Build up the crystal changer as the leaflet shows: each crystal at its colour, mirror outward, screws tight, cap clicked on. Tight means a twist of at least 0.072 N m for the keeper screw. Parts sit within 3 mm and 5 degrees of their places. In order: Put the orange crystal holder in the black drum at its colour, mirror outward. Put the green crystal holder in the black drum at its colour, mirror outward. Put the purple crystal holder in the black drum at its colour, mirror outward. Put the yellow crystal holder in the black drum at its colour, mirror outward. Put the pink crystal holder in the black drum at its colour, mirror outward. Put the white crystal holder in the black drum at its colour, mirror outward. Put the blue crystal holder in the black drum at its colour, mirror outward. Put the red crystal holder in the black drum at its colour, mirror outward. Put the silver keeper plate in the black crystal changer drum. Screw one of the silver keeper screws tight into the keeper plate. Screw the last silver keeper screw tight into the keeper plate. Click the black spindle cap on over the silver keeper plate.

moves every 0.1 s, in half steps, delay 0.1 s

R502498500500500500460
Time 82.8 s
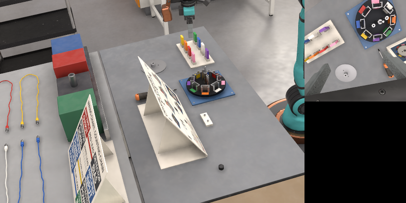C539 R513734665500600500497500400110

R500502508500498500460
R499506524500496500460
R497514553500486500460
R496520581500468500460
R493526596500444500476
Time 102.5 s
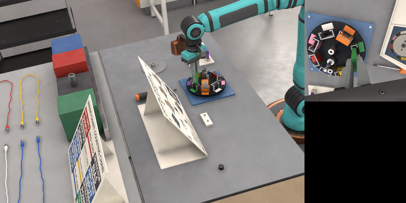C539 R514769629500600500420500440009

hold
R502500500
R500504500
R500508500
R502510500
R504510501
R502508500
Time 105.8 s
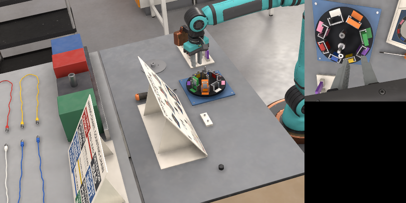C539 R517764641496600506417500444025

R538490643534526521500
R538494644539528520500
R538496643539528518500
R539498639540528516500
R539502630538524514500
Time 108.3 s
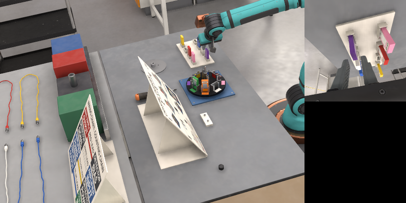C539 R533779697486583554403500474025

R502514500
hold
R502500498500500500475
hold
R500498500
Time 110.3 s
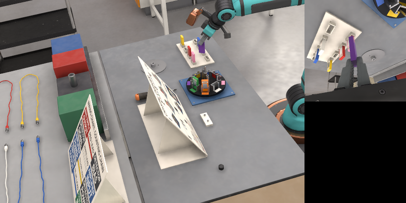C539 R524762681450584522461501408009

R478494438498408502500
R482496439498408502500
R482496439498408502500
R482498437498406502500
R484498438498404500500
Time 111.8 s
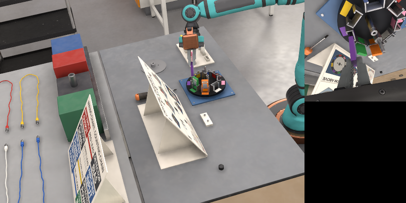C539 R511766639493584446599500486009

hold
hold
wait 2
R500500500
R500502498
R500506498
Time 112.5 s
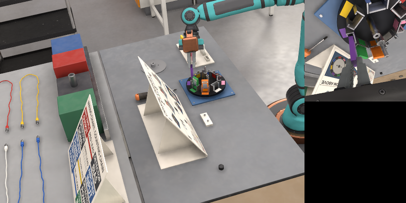C539 R511768638493583445599500486009

R502510498
R502510500
R502510500
R502510500
R502512500
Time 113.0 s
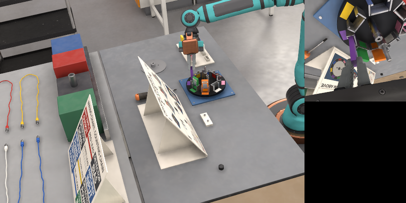C539 R510771638493583445599500486009

R502512500
R502512500
R502510500500500502500
R502510500
R502510500
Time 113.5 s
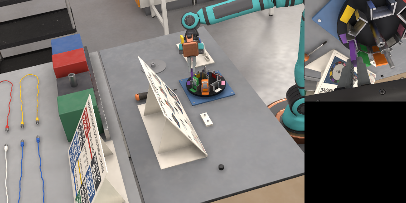C539 R511774638493583445599500487009

R502512500
R502510500
R502506500
R502504500
R502502500500500500515
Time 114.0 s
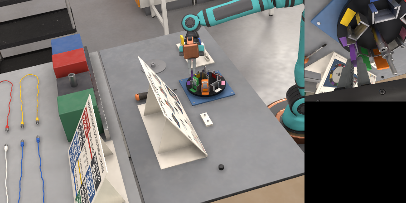C539 R511777638492583445599500487009

R502500500500500500512
hold
hold
hold
hold
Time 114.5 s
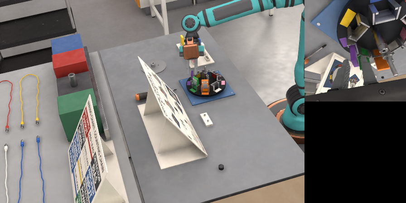C539 R511777638492583445599500487021

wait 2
R502482500
R502466502
R502454513500502500500
R498456530500506500500
R493464564500522500500
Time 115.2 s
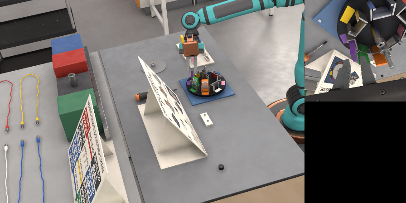C539 R511773639492583445599500486021

R487474593500540500504
R486482607500562500500
R483490605500578500500
R484494597500588502500
R486498591502592502500
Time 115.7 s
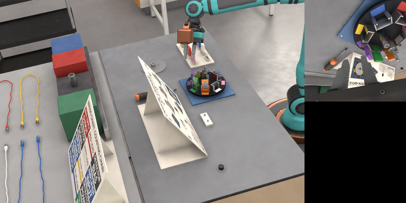C539 R508767658475583451588499453025

R488498589502592502500
R488498589502592502500
R489498592502592502500
R489498592502594500500
R492496590502592500500
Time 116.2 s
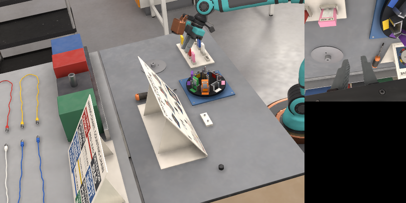C539 R504767679448583479536499407025

R494496591504592503500
R498496591504592503500
R500498592504592503500
R500498592502592500500
R500498590502592500500
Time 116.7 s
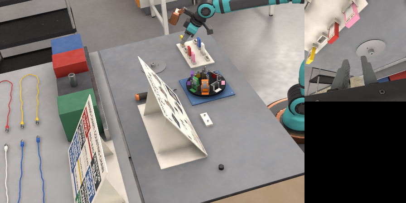C539 R503767700448583519465499406025

R502496592504592501500
R503498595504592501500
R503502605504586499500
R502510611502576498500
R500524600502552498500
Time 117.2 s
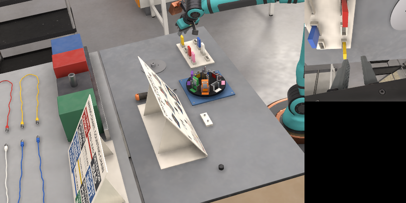C539 R503767721472583549412499452025

R500538578502530498500
R501540545
R502534521
R501520504
hold
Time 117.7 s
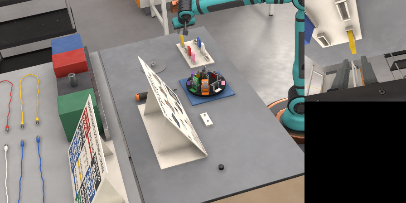C539 R503775737486583554403500475025

hold
hold
R502508498
R502520498
R502528498
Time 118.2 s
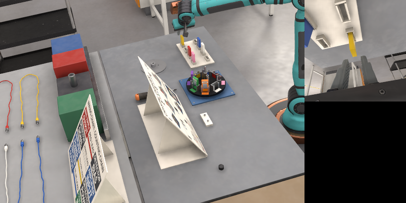C539 R503777737486583555403500475025

R500526498
R500518500
R500512500
hold
R502502498500500502475
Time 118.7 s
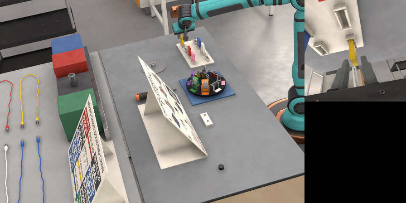C539 R503782738486583555403500475025

hold
hold
hold
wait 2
R502482498
R503462496
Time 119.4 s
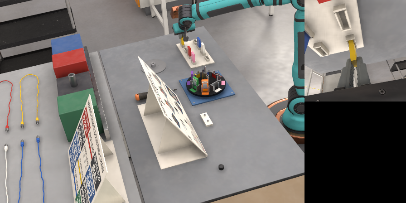C539 R503783738485583555403500475009

R504436491500496500500
R504420482500492500500
R505418464500480500500
R507428446500468500500
R510444422500450500500
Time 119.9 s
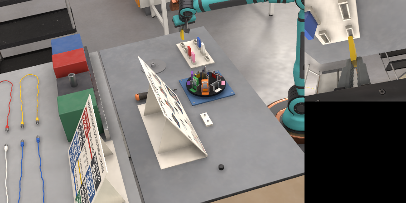C539 R503768733481583553406500467009

R511458406500434500500
R511474394500422500500
R510484390500414502500
R511494386498412502500
R513496384498410502500
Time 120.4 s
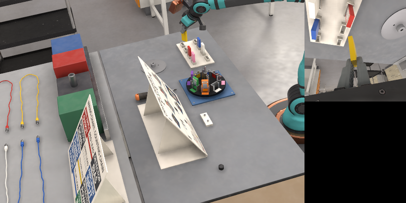C539 R505761711456582536437501422009

R515498385498410502500
R518498383498410502500
R520498384498410500500
R522498380498410500500
R523498378498410500500
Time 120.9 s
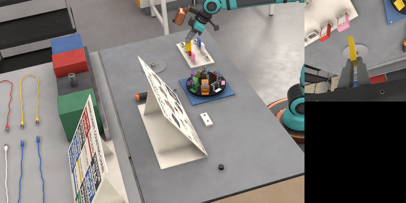C539 R509761685444583500503501400009

R526500375496412499500
R528502373496426499500
R528506375496442499500
R524516395498466500500
R518526422498482500500
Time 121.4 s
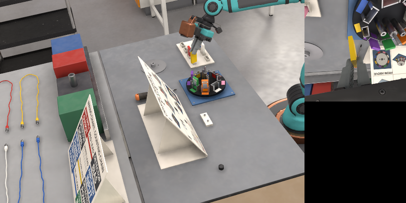C539 R514762657453583469557501418009

R511532455
R506530481
hold
R502508500
hold
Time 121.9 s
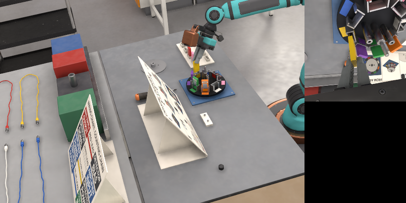C539 R515768649455582466561500421009

hold
R502500500
R502502498
R502506498
R502508498
R502510500
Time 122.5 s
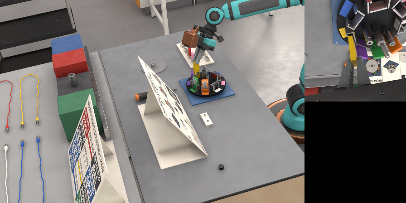C539 R515769649455583466561500421009

R502510500
R504512501
R504512501
R502512500
R502510500
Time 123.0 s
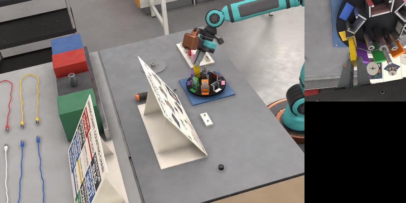C539 R516772649455582466561500421009

R502510500
R502510500
R502512500
R502512500
R502510500
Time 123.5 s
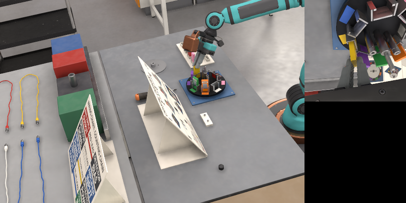C539 R515775649455582466561500420009

R502508500
R502504500
R502502500
R502500500500500502515
R502500500500500502512
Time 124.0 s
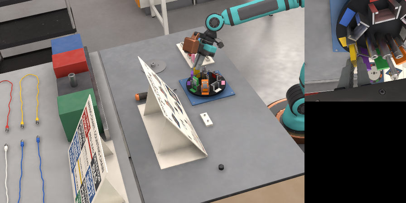C539 R515777649455582466561500421009

hold
hold
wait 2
R502480500
R502464502
R501454515500498500500
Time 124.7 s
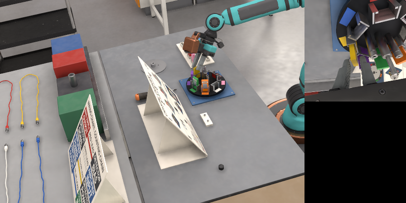C539 R515776649454582465561500420021

R500460531500490498500
R497470553500470498500
R498480569500448498504
R500488578500426498500
R504494582502412498500
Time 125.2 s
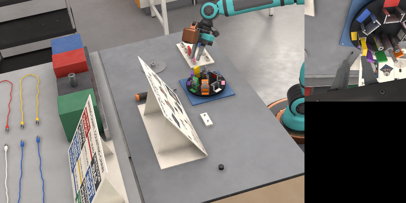C539 R515769659464583457576500435025

R503496584502404498500
R505500585502402498500
R505504585500408498500
R506510583500418498500
R503520576500440498500
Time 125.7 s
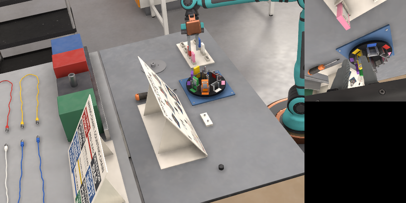C539 R516769678500583445600501502025

R501530566502462498500
R501536545502482498500
R501532523
R501520506
R502508500
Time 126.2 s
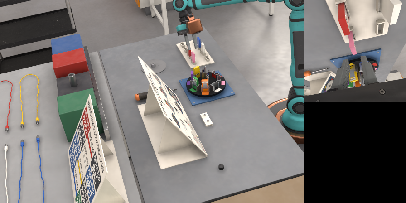C539 R516775690513584447597500525025

hold
hold
hold
R500510498
R502522498
R502528498
